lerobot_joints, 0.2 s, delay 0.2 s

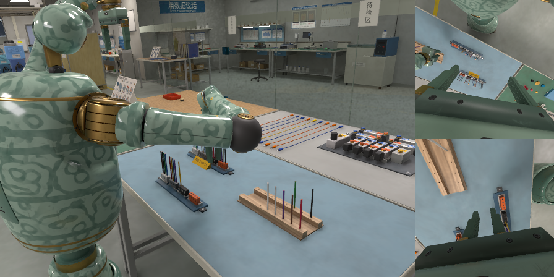R joints 81 50 -76 113 -138 118 126, 442 -223 984, 1 0 -100, -97 23 -1, 26. L joints 152 25 -93 89 -93 141 -162, 333 103 1369, 0 0 -100, 0 100 0, 110. Torso joints 340. Base. Camera -287 -863 1405, 70 63 -34, 66 -75 -6
{"right_j1.pos": 81.1, "right_j2.pos": 49.9, "right_j3.pos": -75.6, "right_j4.pos": 113.4, "right_j5.pos": -138.5, "right_j6.pos": 117.8, "right_j7.pos": 125.6, "right_grip.pos": 23, "left_j1.pos": 151.8, "left_j2.pos": 25.4, "left_j3.pos": -92.8, "left_j4.pos": 89.3, "left_j5.pos": -93.2, "left_j6.pos": 140.6, "left_j7.pos": -162.5, "left_grip.pos": 100, "t1.pos": 339.8, "forward.pos": 0.0, "left.pos": 0.0, "turn_left.pos": 0.0}

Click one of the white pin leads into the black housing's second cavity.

{"right_j1.pos": 81.5, "right_j2.pos": 60.2, "right_j3.pos": -75.6, "right_j4.pos": 106.2, "right_j5.pos": -135.3, "right_j6.pos": 114.2, "right_j7.pos": 110.5, "right_grip.pos": 23, "left_j1.pos": 151.8, "left_j2.pos": 25.4, "left_j3.pos": -92.8, "left_j4.pos": 89.2, "left_j5.pos": -93.2, "left_j6.pos": 140.6, "left_j7.pos": -162.5, "left_grip.pos": 100, "t1.pos": 339.8, "forward.pos": -0.1, "left.pos": -0.2, "turn_left.pos": 0.0}
